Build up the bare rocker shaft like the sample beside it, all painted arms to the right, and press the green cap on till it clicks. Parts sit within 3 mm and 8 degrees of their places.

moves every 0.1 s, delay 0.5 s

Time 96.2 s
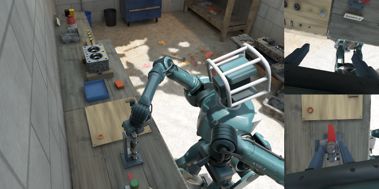C541 R488710428481593532586500551038e526653481 L553675347499600500472500596110e618656331

R488469505503492501518
R483480510503491502500
R480494513502491502500
R476504517503489503500
R472510519504486503500
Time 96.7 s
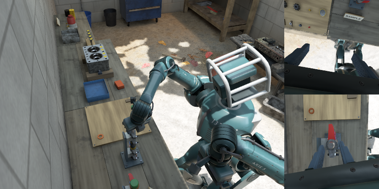C541 R489703427480593532586500551038e528652479 L553675347499600500472500596110e618656331

R471516520504483504500
R470523520504482505500e493501523
R472528520504482505500
R473531519504482506500
R473533518503482506500
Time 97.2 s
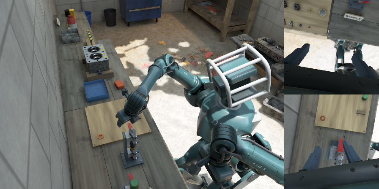C541 R477698435469589533573500569056e527651484 L553675347499600500472500596110e618656331

R474533517502483506500e484518529
R474533517502483506500e483522532
R474534518502482506500e483526534
R474534518501482506500e486527534
R475534517501482506500e487532535
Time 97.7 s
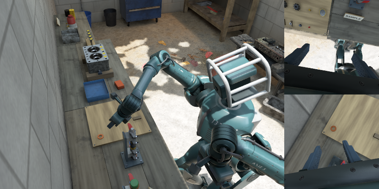C541 R461713445450583525545500589056e522654498 L553675347499600500472500596110e618656331

R475536517501482507500e488537535
R476539516500483507500e491538532
R482539512500488505500
R490534507500493503500e495526512
R496520503
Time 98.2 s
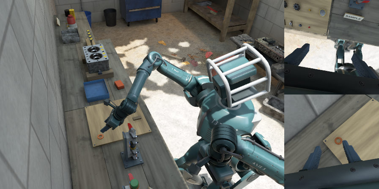C541 R447731455436576509514500599056e513669516 L553675347499600500472500596110e618656331

R499507502499499500500
hold
R500499500500500500500
hold
hold
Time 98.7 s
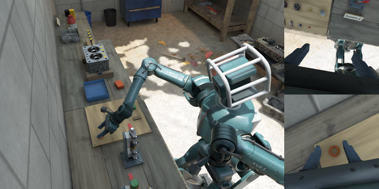C541 R439750461429571496495500600056e510684526 L553675347499600500472500596110e618656331

R499506500500500500493
R499513499
R499516499
R499514500
R500509500
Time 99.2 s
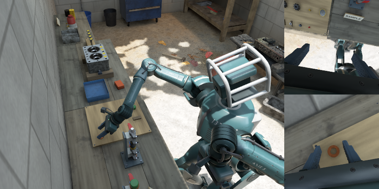C541 R439750461429571496494500600056e510684526 L553675347499600500472500596110e618656331

hold
hold
R500501500500500500474
hold
hold
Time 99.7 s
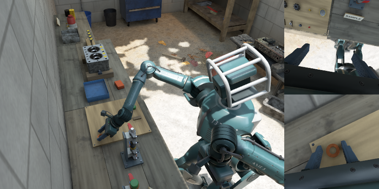C541 R438756461429571496494500600049e508688525 L553675347499600500472500596110e618656331

hold
hold
hold
R500487500
R502472499
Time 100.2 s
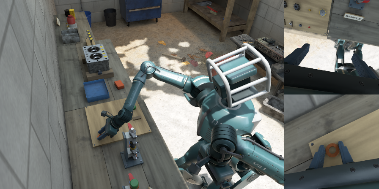C541 R438756461429570496494500600035e508688525 L553675347499600500472500596110e618656331

R509459497500498500500e509478507
R517456495500496500500e511476509
R524458493500496500500e512478511
R529461492500495500500e513479511
R532463491500494500500
R533463490500494500500
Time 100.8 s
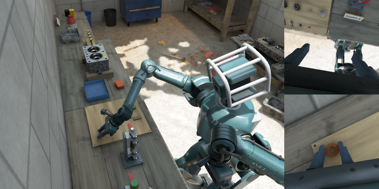C541 R439748460429571495494500600034e511683527 L553675347499600500472500596110e618656331

R533464490500494500500
R532463490500494500500
R532464490500494499500
R533465489500494499500e513481501
R534468485500495500500
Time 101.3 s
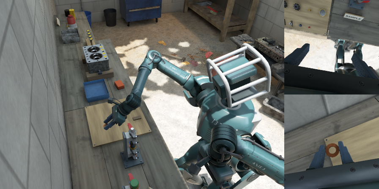C541 R454726456430570488484500599034e517672533 L553675347500600500472500596110e618656331

R536472480501496500500
R536479475501497500500
R535485471500497500500
R530491472
R523496476e504485476
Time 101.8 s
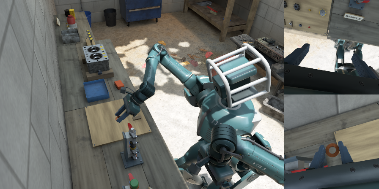C541 R470708451432571481474501597034e523665535 L553675347500600500472500596110e618656331

R513499486
R504500495
hold
hold
R492500491
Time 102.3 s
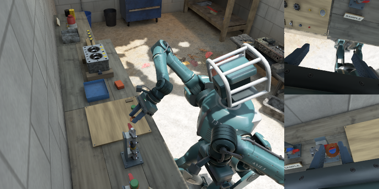C541 R490698436433571478468500595034e526653522 L553675347500600500472500596110e618656331

R485501483
R485504483
R489505488
R495506494
R498509498
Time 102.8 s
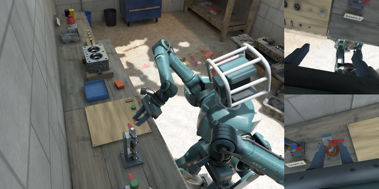C541 R492698433433571478468500595034e526653520 L553675347499600500472500596110e618656331

R500512500
R500513501
R500510500
R500506500
hold
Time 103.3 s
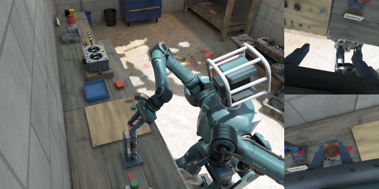C541 R486700427433571478469500595034e523654514 L553675347499600500472500596110e618656331

hold
R500501500500500500511
hold
hold
hold
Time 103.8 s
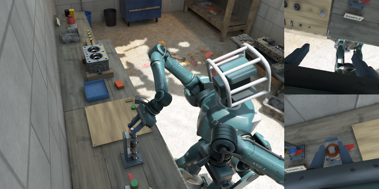C541 R486705427433571478468500595034e522655514 L553675347499600500472500596110e618656331

R501498500
R508492503
R516484507
R521482517501498498500
R519488527502497495507e512498530
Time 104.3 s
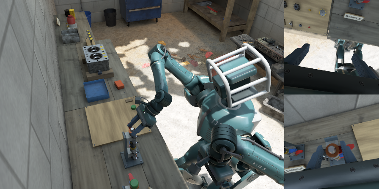C541 R486705427433570478469500595045e522655514 L553675347499600500472500596110e618656331

R510503537503495492500e507510540
R500518544504493489500e502523547
R495525547505492488500
R495527547505492489500
R495526546506492489500
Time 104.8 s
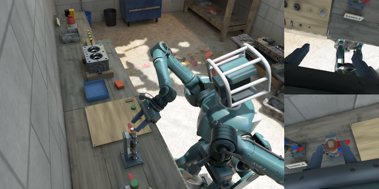C541 R493699432435572477467500594046e526653522 L553675347499600500472500596110e618656331

R494525546506492489500
R494525547506492490500
R495525547507492490500e515525528
R495525546508492490500
R494524546507492491500
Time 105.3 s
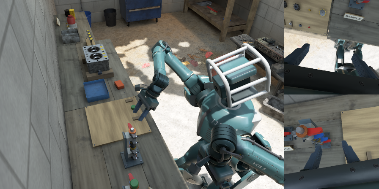C541 R493709456453585475454501589052e528669546 L553675347499600500472500596110e618656331

R494525547507492491500
R494525547508492491500
R495525547509492491500
R495525547509492491500
R494526545508492492500
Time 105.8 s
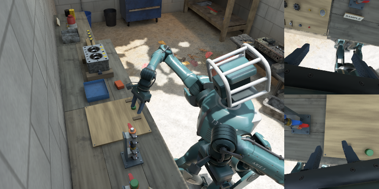C541 R490722479472594480443500582052e534681559 L553675347499600500472500596110e618656331

R494529541508493493500
R496531530506495495500
R498530518504497497500e503503502
R499519508
hold
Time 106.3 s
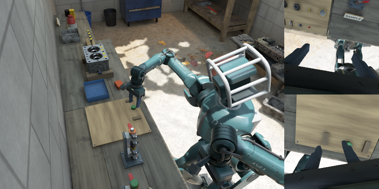C541 R488735505491599491431500572052e541692567 L553675347499600500472500596110e618656331

hold
hold
R500506500500500500493
R500512500
R500515500
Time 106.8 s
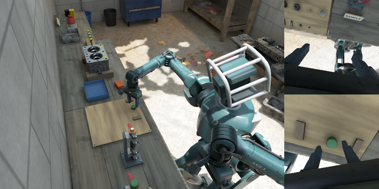C541 R486750519500600500425500566052e543696568 L553675347499600500472500596110e618656331

R500514500
R500509500
hold
hold
R500499500500500500460
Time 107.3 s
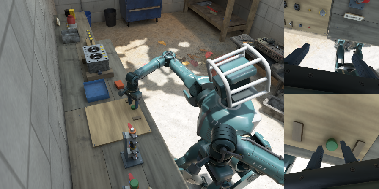C541 R486754519500600500425500566045e543697569 L553675347499600500472500596110e618656331

R500499500500500500460
R500500500500500500460
R500500500500500500464
hold
hold
R500498500
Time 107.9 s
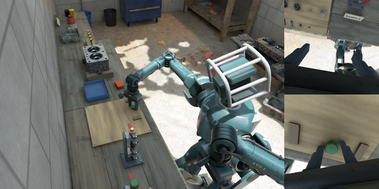C541 R486757519500600500425500566040e543697569 L553675347499600500472500596110e618656331

R500485499
R500470496
R501463484
R502463470
R503467460
R503472456e478472477
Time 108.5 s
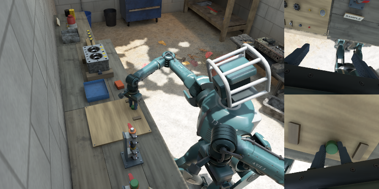C541 R486756519500600500425500566031e543697569 L553675347499600500472500596110e618656331

R503475454e478472474
R502475454500500500500
R502476454
R503475453
R503475453
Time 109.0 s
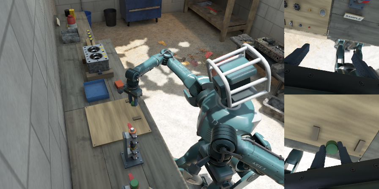C541 R487737505500600500425500566031e534687561 L553675347500600500472500596110e618656331

R502475454
R502475454e488478461
R502475453e491477459
R503475453
R503475454
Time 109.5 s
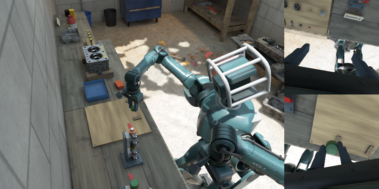C541 R488723479500600500425500566031e523674543 L553675347500600500472500596110e618656331

R502475454
R502476454
R502479459
R502483467
R501490481
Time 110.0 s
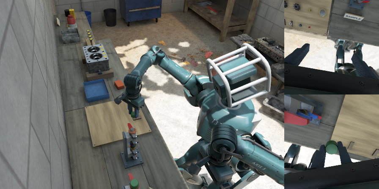C541 R490710454500600500425500566031e518663521 L553675347499600500472500596110e618656331

hold
hold
hold
hold
hold
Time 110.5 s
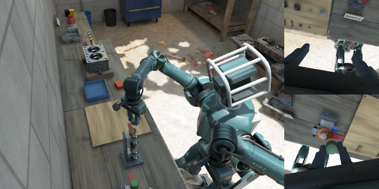C541 R491698433500600500425500566031e518659501 L553675347499600500472500596110e618656331

R497501494
R494502488
R494504487
R496505491
R498508496
R500510499
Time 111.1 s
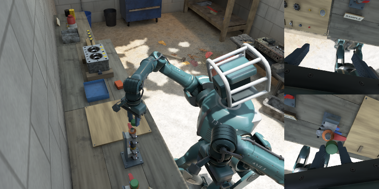C541 R490698432500600500425500566031e517659500 L553675347499600500472500596110e618656331

R500509500
R500507500500500500510
R500504500500500500508
hold
hold
